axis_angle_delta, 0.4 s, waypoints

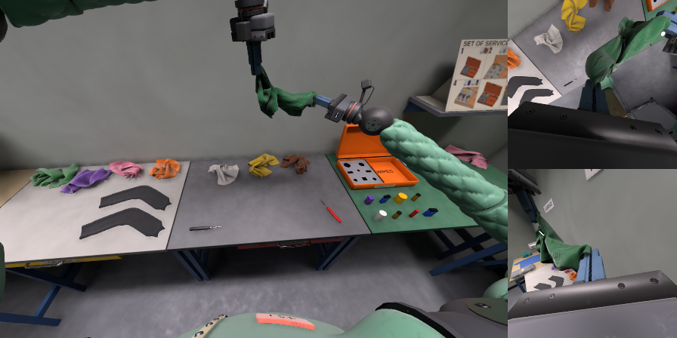R 726 -272 1345, 68 72 10, 72 -69 2, 2. L 707 -68 1440, 0 -11 -99, -68 -73 9, 3. Base. Head -5 44. Camera 145 -12 1582, 71 -6 -70, -9 -100 0

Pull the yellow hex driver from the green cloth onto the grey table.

right position: -0.6 -0.1 -0.1; rotation: -0.70 0.68 0.22 15.5; gripper: 0.5
left position: -0.1 1.9 -5.4; rotation: -0.85 -0.03 -0.53 4.1; gripper: 0.2
base: 0.0 0.0 0.0
